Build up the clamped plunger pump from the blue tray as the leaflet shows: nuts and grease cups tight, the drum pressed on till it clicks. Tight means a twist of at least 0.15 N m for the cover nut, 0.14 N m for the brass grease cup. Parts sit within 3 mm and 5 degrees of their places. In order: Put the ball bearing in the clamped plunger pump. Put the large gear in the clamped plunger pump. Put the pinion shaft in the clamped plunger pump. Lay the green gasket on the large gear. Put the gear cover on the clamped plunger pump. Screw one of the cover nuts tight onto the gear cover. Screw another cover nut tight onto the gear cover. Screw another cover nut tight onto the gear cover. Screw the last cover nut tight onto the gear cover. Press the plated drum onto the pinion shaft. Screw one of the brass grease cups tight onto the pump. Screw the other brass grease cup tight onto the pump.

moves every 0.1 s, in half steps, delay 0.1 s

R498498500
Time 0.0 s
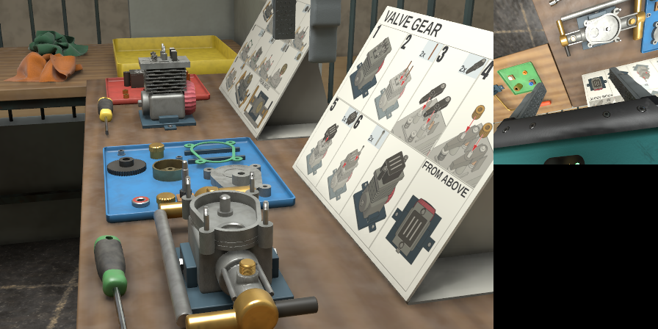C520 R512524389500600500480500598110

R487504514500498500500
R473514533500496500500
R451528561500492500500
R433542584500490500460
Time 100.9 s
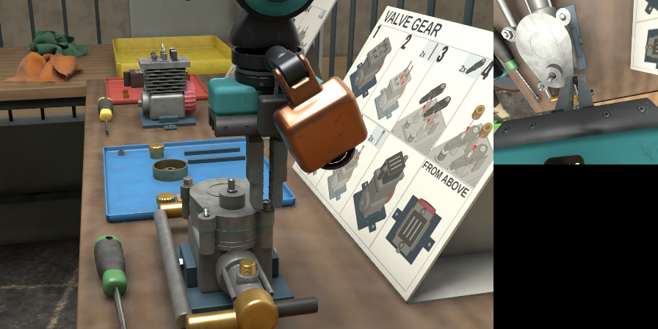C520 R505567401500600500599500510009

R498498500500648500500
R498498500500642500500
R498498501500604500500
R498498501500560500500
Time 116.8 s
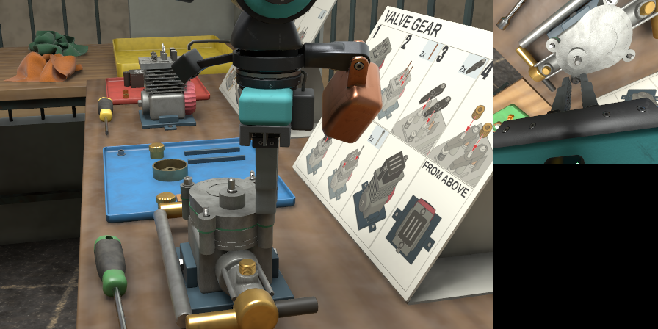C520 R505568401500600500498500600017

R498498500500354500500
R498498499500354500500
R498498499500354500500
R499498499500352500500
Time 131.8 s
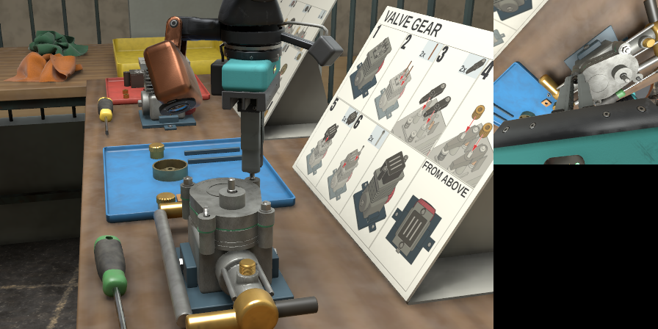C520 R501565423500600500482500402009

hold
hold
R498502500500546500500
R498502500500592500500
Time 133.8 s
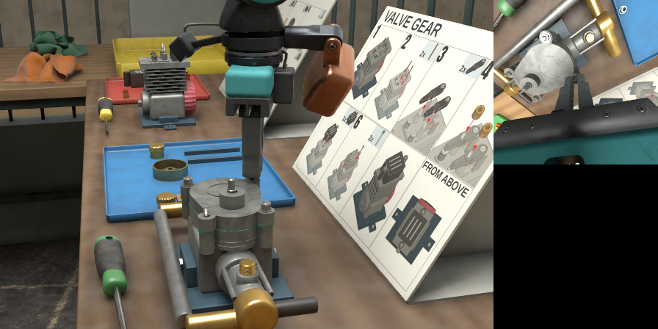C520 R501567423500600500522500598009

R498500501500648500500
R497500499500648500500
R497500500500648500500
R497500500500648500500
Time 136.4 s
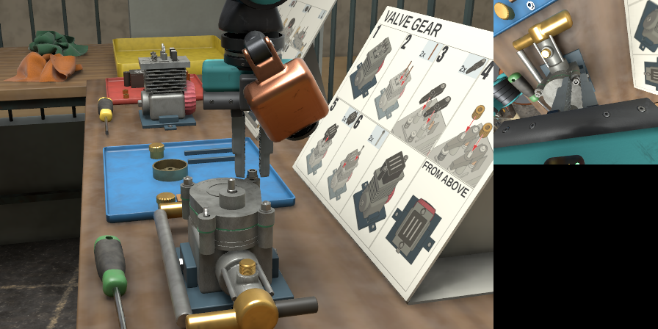C520 R501567423500600500599500516017

R498496499501354498500
R498496499501352498500
R499498499501352499500
R499498498500352500500
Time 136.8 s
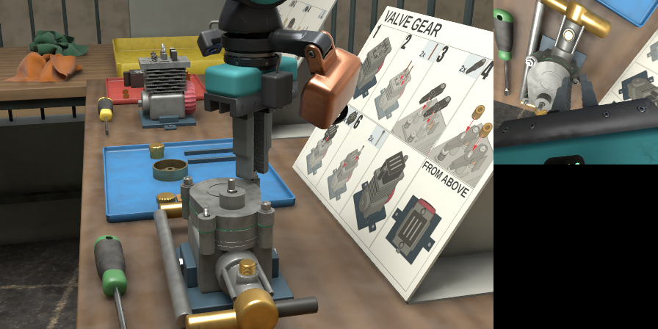C520 R501567423500600500555500584017

R498498501500354500500
R498498500500354500500
R498498500500354500500
R498498499500354500500
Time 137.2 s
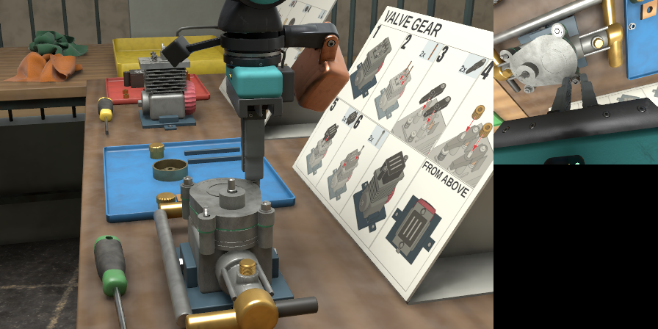C520 R501567423500600500485501599017

R498498499502352501500
R498498499502352501500
R499498498501352502500
R499498498500354500500
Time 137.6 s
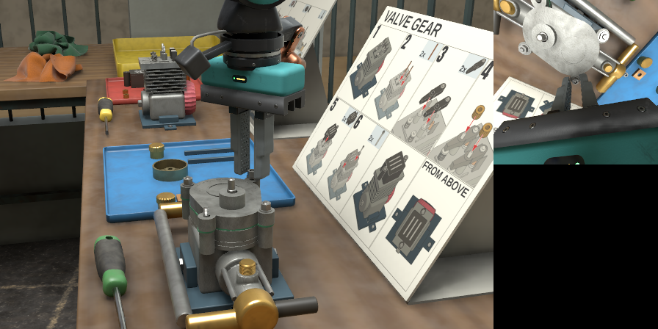C520 R501567423500600500412500547017

R498498501500354500500
R498498500500354500500
R498498500500352500500
R498498499500352500500
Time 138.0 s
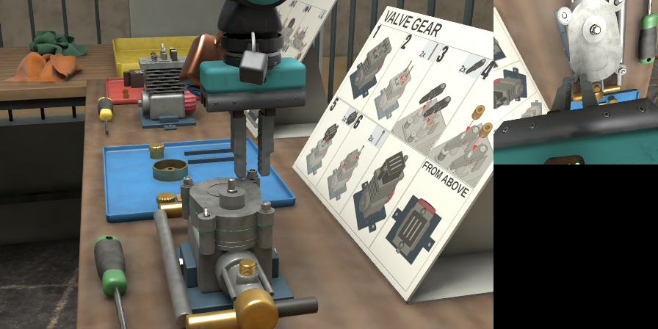C520 R501567423500600500406500466017

R498498499500354500500
R499498499500364500500
R499498498500404500500
R499498498500448500483
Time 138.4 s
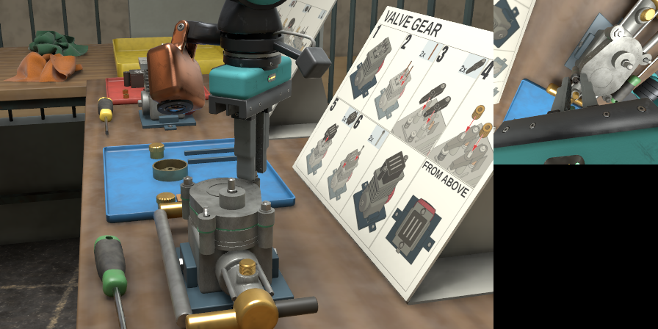C520 R501567423500600501461500408017

hold
hold
hold
R498498500498512500500
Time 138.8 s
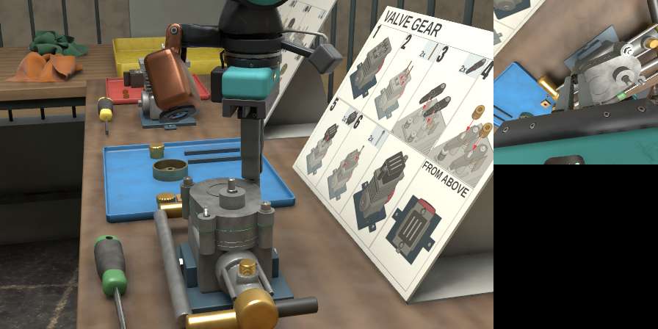C520 R501567423500600501483501402010

R498498500498550500500
R498498500500596500500
R498498500500628500500
R498498501500642500500
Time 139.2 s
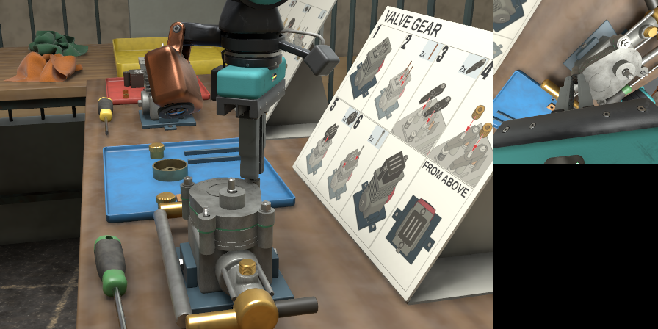C520 R501567423500600500462500408009

R497498499500646500500
R499498499501646499500
R498498499501648498500
R498498499501646498500
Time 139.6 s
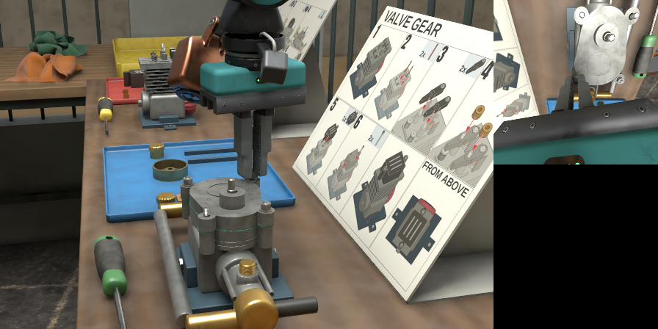C520 R501567423499600500407499464009

R498498500500648500500
R498498500500646500500
R498498501500648500500
R497498499499646498500
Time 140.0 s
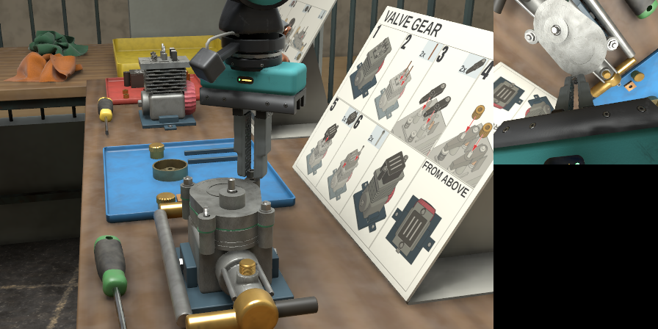C520 R501567423500600500411500545009

R497498500499646498500
R498498499500646500500
R498498499500648500500
R498498499500648500500
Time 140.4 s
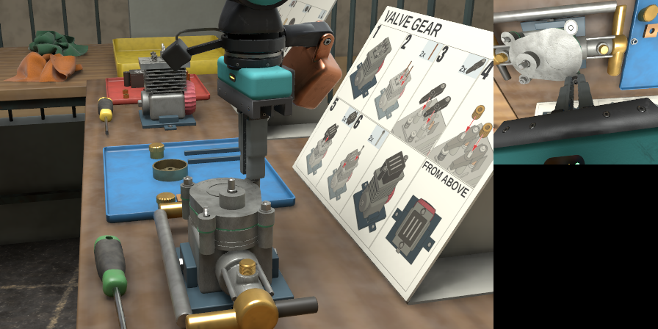C520 R501567423500600500473500596009

R498498500500648500500
R498498500500646500500
R498498501500646500500
R497498499498646501500
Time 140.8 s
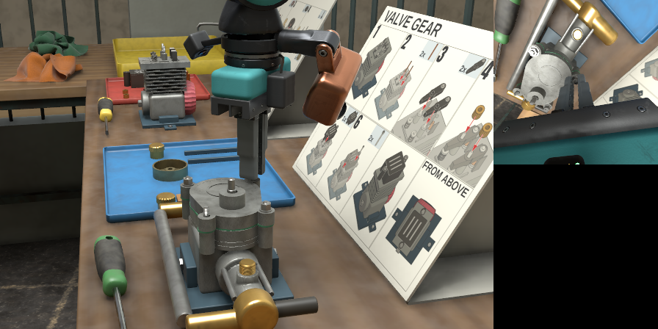C520 R501567423500600500553500585009

R497498500499648501500
R497498501499648502500
R498498499500648500500
R498498500500646500500
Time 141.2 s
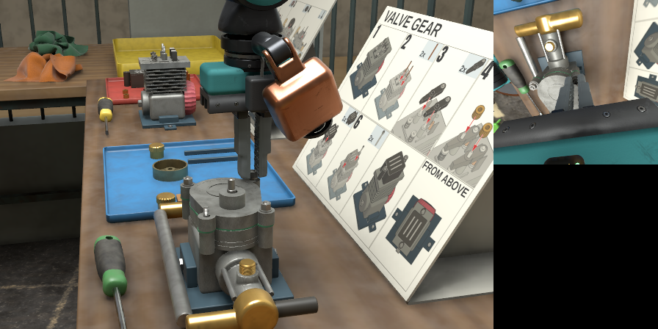C520 R501567423500600500598500518009

R498498500500642500500
R498498500500604500500
R498498501500560500500
hold
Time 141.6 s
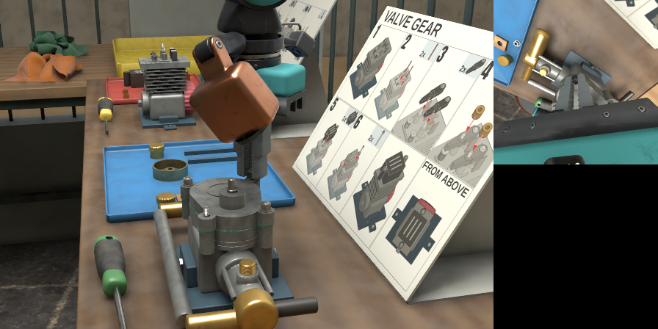C520 R501567423500600500582500443009

hold
hold
hold
R497496500500500500510
R497496500500500500508
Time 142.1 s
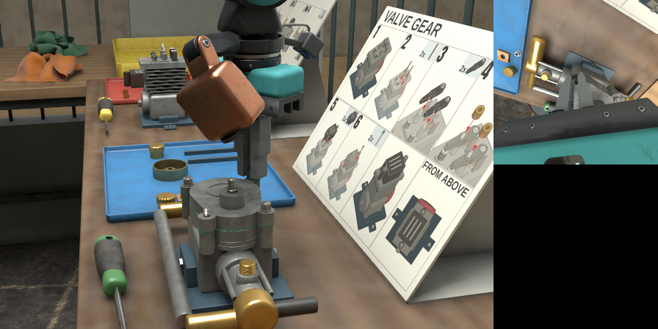C520 R501567423500600500576500436009

hold
R499498498
R500498500500480500500
R500498500500436500500
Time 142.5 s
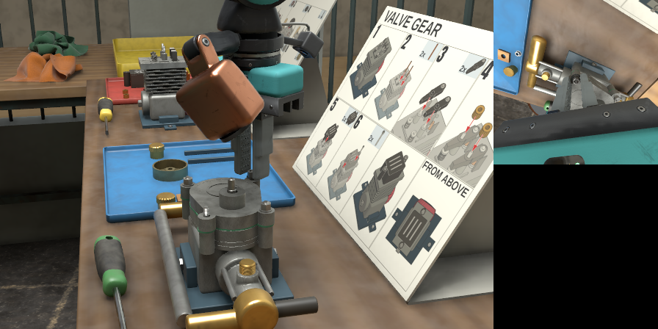C520 R501567423500600500576500436017

R499498498500392500500
R497498499500364500500
R497498499500356500500
R498498500500354500500
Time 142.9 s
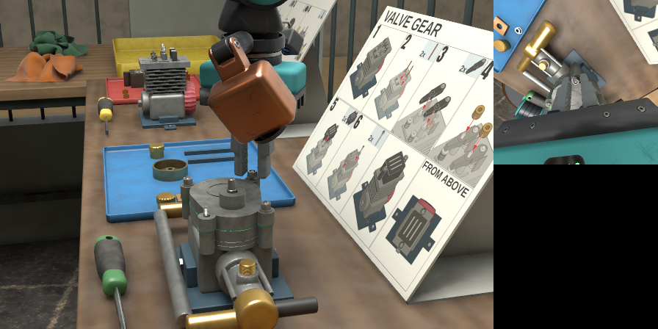C520 R501567423500600500595500467017

R498498500500354500500
R498498500500352500500
R498498499500352500500
R498498499501352498500
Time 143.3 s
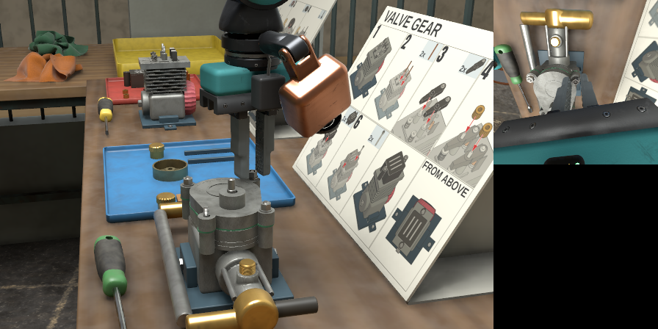C520 R501567424500600500583501556017

R499498499501354499500
R499498498502354499500
R497498499500354500500
R498498498500354500500
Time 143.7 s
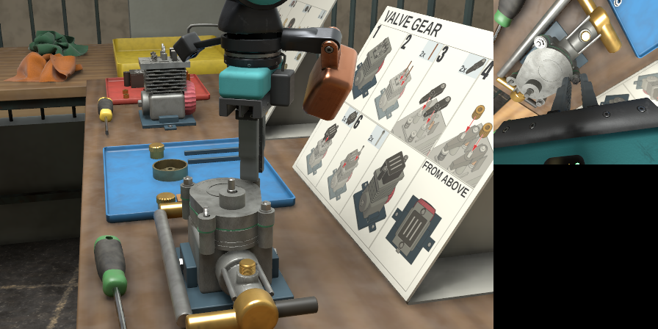C520 R501567423500600500514500599017

R498498500500352500500
R498498499500352500500
R498498499500352500500
R498498499500354500500
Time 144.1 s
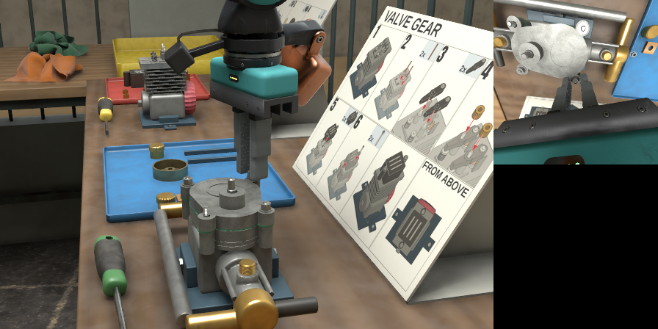C520 R501567423500600500436500577017

R499498498501354502500
R499498498501354502500
R498498501501354502500
R498498500500352500500
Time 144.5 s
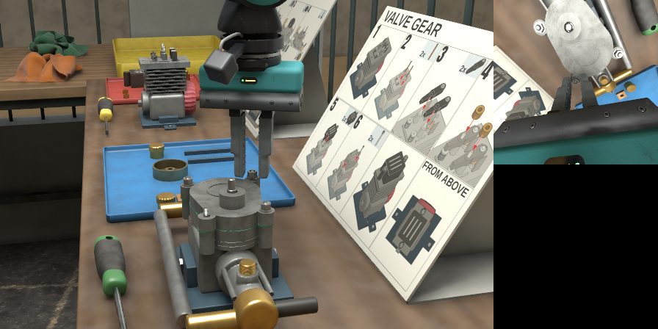C520 R501567423500600500400500505017

R498496500500352500500
R498498499500352500500
R498498499500354500500
R499498499500368500500
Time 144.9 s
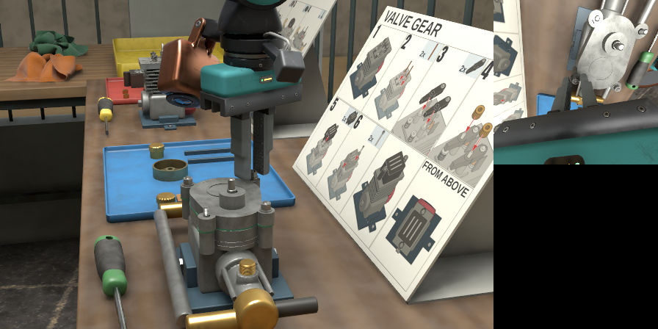C520 R501567423500600500429500429017

R499498498500408500500
R498498501500452500483
R498498500
hold
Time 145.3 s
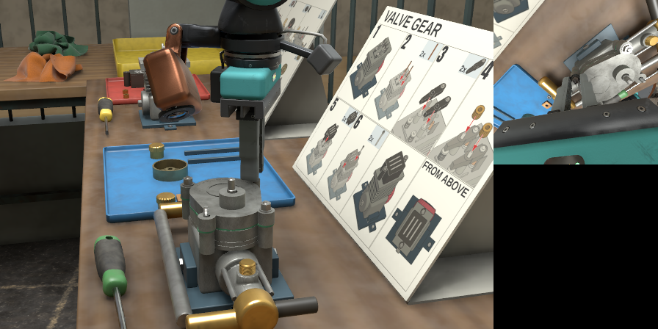C520 R501567423500600500481500402010

hold
R498498500500514500500
R498498500500556500500
R498498500500600500500
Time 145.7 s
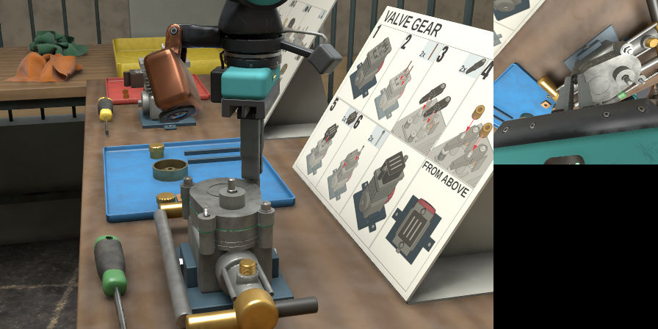C520 R501567423500600500479500402009

R498498501500632500500
R498498501500642500500
R497498500500646500500
R499498499501646499500
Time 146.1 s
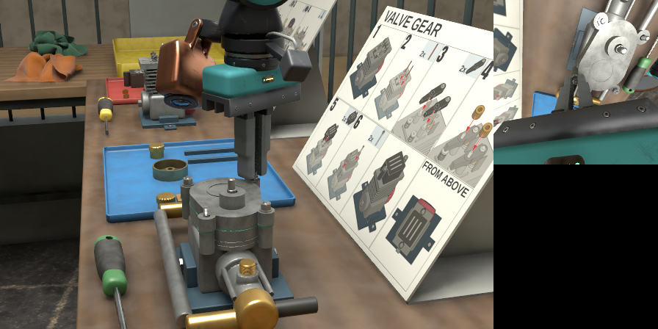C520 R501567423500600500427500431009

R498498499501648498500
R498498499501646498500
R498498500500646500500
R498498500500646500500
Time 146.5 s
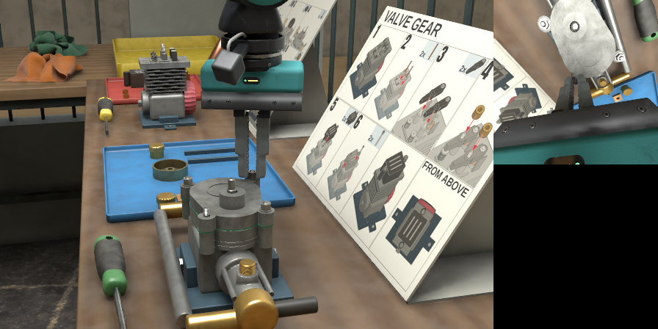C520 R501567423500600500402500517009

R498498501500648500500
R497498499499648498500
R497498500499648498500
R498498499500646500500
